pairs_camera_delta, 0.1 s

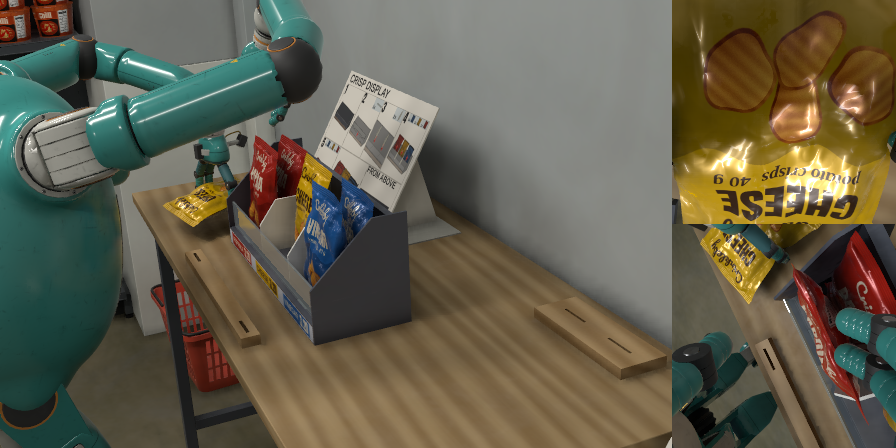R -153 -217 1743, -23 72 66, 97 26 5, 60, tips 0 -39 146, 12 38 147, -12 38 147. L -250 -52 1978, 8 93 36, 58 25 -77, 109, tips 0 65 145, 12 -61 146, -12 -62 146. Base. Camera 672, -7 -93 -36

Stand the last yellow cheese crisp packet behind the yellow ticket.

R: position x=-4 y=-5 z=-1 rotation rx=+4.8 ry=+2.6 rz=+6.2 grip=+1 thumb thumb_x=+0 thumb_y=+0 thumb_z=+0 index index_x=+0 index_y=+0 index_z=+0 middle middle_x=+0 middle_y=+0 middle_z=+0 | L: position x=-2 y=-42 z=-18 rotation rx=-0.7 ry=-2.9 rz=-2.2 grip=-10 thumb thumb_x=+0 thumb_y=-6 thumb_z=+1 index index_x=+0 index_y=+6 index_z=+1 middle middle_x=+0 middle_y=+7 middle_z=+1 | base forward=+0 left=+0 turn_left=+0.0
